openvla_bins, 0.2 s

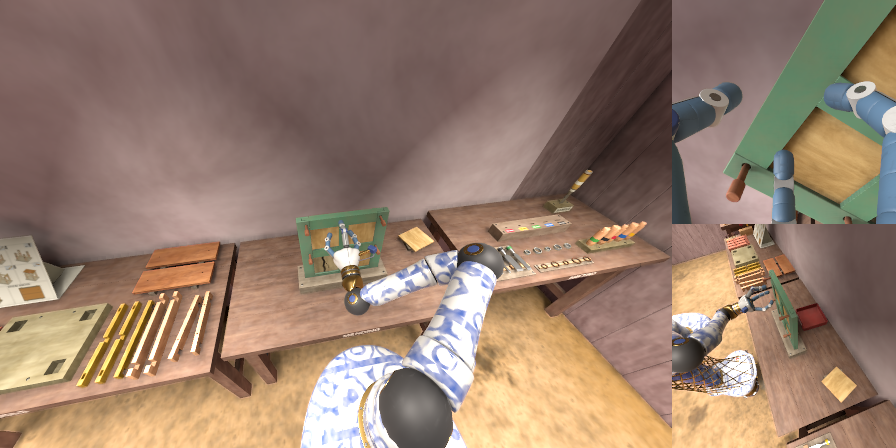R 16 27 793, -18 -78 60, -3 62 79, 68, tips 0 -43 147, 36 21 147, -36 21 147. Base. Head -10 43. Camera 943, 0 -73 -68

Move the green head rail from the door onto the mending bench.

139 116 139 135 128 128 181 128 119 128 136 133 128 120 133 128 128 128 128 128 128
